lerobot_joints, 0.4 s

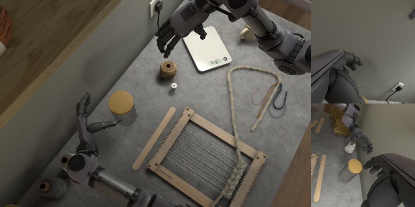R joints 13 23 126 52 -102 -23, 455 -255 366, 0 0 -100, 61 79 0, 96, tips 15 -20 118, 27 114 119, 5 114 121, -17 115 117, -41 110 98. L joints 30 -2 57 76 -61 -6, 612 6 252, -17 -95 -26, -98 17 0, 96, tips 15 20 118, 27 -114 119, 5 -115 121, -17 -115 117, -41 -110 98. Torso joints 685. Base. Camera 328 185 1009, 17 -33 -93, -89 -45 0
{"right_j1.pos": 12.7, "right_j2.pos": 23.1, "right_j3.pos": 126.0, "right_j4.pos": 52.3, "right_j5.pos": -101.8, "right_j6.pos": -23.5, "right_grip.pos": 100, "right_thumb_x.pos": 15.1, "right_thumb_y.pos": -20.3, "right_thumb_z.pos": 118.5, "right_index_x.pos": 26.8, "right_index_y.pos": 113.6, "right_index_z.pos": 119.5, "right_middle_x.pos": 5.0, "right_middle_y.pos": 114.5, "right_middle_z.pos": 120.7, "right_ring_x.pos": -17.0, "right_ring_y.pos": 115.2, "right_ring_z.pos": 116.6, "right_little_x.pos": -41.5, "right_little_y.pos": 109.9, "right_little_z.pos": 97.9, "left_j1.pos": 30.2, "left_j2.pos": -2.4, "left_j3.pos": 56.7, "left_j4.pos": 76.0, "left_j5.pos": -60.9, "left_j6.pos": -5.8, "left_grip.pos": 100, "left_thumb_x.pos": 15.3, "left_thumb_y.pos": 20.4, "left_thumb_z.pos": 118.5, "left_index_x.pos": 26.9, "left_index_y.pos": -114.0, "left_index_z.pos": 119.3, "left_middle_x.pos": 5.0, "left_middle_y.pos": -115.1, "left_middle_z.pos": 120.8, "left_ring_x.pos": -17.0, "left_ring_y.pos": -114.7, "left_ring_z.pos": 116.8, "left_little_x.pos": -41.5, "left_little_y.pos": -109.9, "left_little_z.pos": 97.9, "t1.pos": 685.4, "forward.pos": 0.0, "left.pos": 0.0, "turn_left.pos": 0.0}

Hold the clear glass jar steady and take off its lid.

{"right_j1.pos": 13.0, "right_j2.pos": 23.6, "right_j3.pos": 126.5, "right_j4.pos": 52.9, "right_j5.pos": -102.1, "right_j6.pos": -22.7, "right_grip.pos": 100, "right_thumb_x.pos": 14.8, "right_thumb_y.pos": -20.9, "right_thumb_z.pos": 118.6, "right_index_x.pos": 26.8, "right_index_y.pos": 114.3, "right_index_z.pos": 119.8, "right_middle_x.pos": 5.0, "right_middle_y.pos": 114.7, "right_middle_z.pos": 120.7, "right_ring_x.pos": -16.7, "right_ring_y.pos": 115.2, "right_ring_z.pos": 116.7, "right_little_x.pos": -41.2, "right_little_y.pos": 110.2, "right_little_z.pos": 98.1, "left_j1.pos": 29.8, "left_j2.pos": -2.5, "left_j3.pos": 58.2, "left_j4.pos": 75.3, "left_j5.pos": -61.1, "left_j6.pos": -4.6, "left_grip.pos": 100, "left_thumb_x.pos": 15.1, "left_thumb_y.pos": 21.1, "left_thumb_z.pos": 118.5, "left_index_x.pos": 26.8, "left_index_y.pos": -114.1, "left_index_z.pos": 119.3, "left_middle_x.pos": 5.0, "left_middle_y.pos": -114.5, "left_middle_z.pos": 120.7, "left_ring_x.pos": -17.2, "left_ring_y.pos": -114.7, "left_ring_z.pos": 116.8, "left_little_x.pos": -41.2, "left_little_y.pos": -110.0, "left_little_z.pos": 98.0, "t1.pos": 643.9, "forward.pos": 0.0, "left.pos": 0.1, "turn_left.pos": 0.0}
